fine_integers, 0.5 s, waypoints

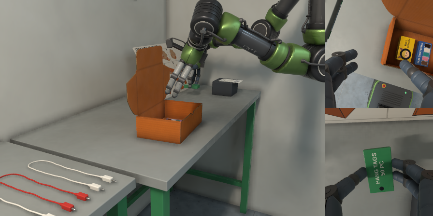R 649 -307 66, 16 1 -99, 6 -100 0, 37, tips 0 -26 145, 12 28 147, -12 29 146. L 426 339 195, 42 8 -90, 24 -97 3, 69, tips 0 44 145, 12 -43 147, -12 -43 147. Base. Camera 31 1138 387, 46 -84 -28, -88 -48 -1
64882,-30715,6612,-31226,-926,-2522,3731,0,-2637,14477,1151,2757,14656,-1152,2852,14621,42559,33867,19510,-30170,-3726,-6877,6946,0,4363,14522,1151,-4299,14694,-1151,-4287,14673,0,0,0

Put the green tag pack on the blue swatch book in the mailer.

60943,-21469,14612,-31242,-945,-2411,2317,0,-2012,14341,1152,1886,14458,-1151,2302,14513,42582,33933,19420,-30175,-3729,-6879,6891,0,4460,14523,1152,-4243,14690,-1152,-4321,14675,7,-46,-3
